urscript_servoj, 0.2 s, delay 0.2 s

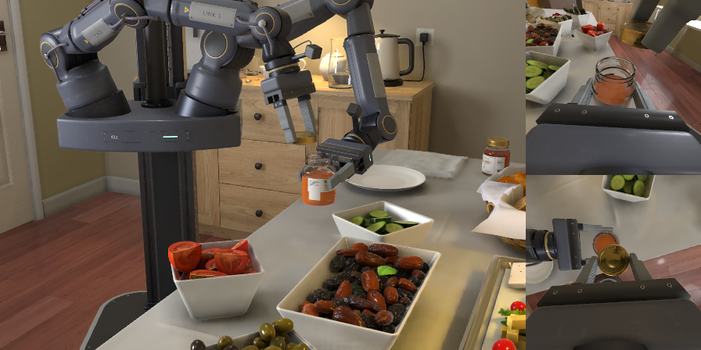R joints -48 84 25 36 -43 63 -162, 460 364 188, 22 26 -94, 77 -64 0, 58. L joints 60 51 6 92 65 65 25, 470 396 97, 69 -66 -29, -69 -72 0, 67. Torso joints 535. Camera 1684 276 472, -96 1 -29, 1 100 -1
servoj([-0.8326, 1.4652, 0.4372, 0.6311, -0.7522, 1.0941, -2.8199]) # right
rq_move(120) # right
servoj([1.0420, 0.8917, 0.0979, 1.5982, 1.1397, 1.1357, 0.4394]) # left
rq_move(100) # left
set_torso([0.535])

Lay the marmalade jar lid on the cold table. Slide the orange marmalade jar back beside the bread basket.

servoj([-0.7741, 1.4671, 0.4557, 0.7125, -0.8087, 1.0326, -2.7861]) # right
rq_move(128) # right
servoj([1.1071, 0.9116, 0.1137, 1.4920, 1.3022, 1.0760, 0.4954]) # left
rq_move(124) # left
set_torso([0.536])
